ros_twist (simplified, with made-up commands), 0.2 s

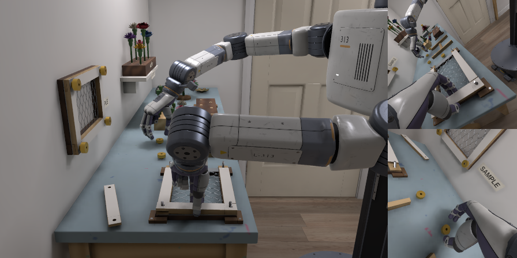R 628 -294 37, 0 0 -100, 97 24 0, 42, tips 15 18 124, 24 75 126, 7 76 126, -10 40 66, -22 39 60. L 621 163 31, 2 -1 -100, 27 96 0, 23, tips 15 -27 125, 24 -65 126, 7 -66 126, -10 -43 56, -22 -42 51. Base. Camera 781 732 399, -25 -91 -32, -96 26 0

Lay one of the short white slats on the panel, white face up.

right_twist: {linear: {x: 0.000, y: 0.000, z: 0.000}, angular: {x: 0.00, y: 0.00, z: 0.00}}
right_gripper: {position: 0.042}
right_thumb: {thumb_x: 0.000, thumb_y: 0.000, thumb_z: 0.000}
right_index: {index_x: 0.000, index_y: 0.000, index_z: 0.000}
right_middle: {middle_x: 0.000, middle_y: 0.000, middle_z: 0.000}
right_ring: {ring_x: 0.000, ring_y: 0.000, ring_z: 0.000}
right_little: {little_x: 0.000, little_y: 0.000, little_z: 0.000}
left_twist: {linear: {x: 0.003, y: -0.001, z: 0.007}, angular: {x: 0.00, y: 0.00, z: 0.00}}
left_gripper: {position: 0.031}
left_thumb: {thumb_x: -0.001, thumb_y: 0.023, thumb_z: 0.001}
left_index: {index_x: -0.001, index_y: -0.022, index_z: 0.001}
left_middle: {middle_x: 0.001, middle_y: -0.022, middle_z: 0.002}
left_ring: {ring_x: 0.000, ring_y: 0.000, ring_z: 0.000}
left_little: {little_x: 0.000, little_y: 0.000, little_z: 0.000}
cmd_vel: {linear: {x: 0.000, y: 0.000}, angular: {z: 0.00}}
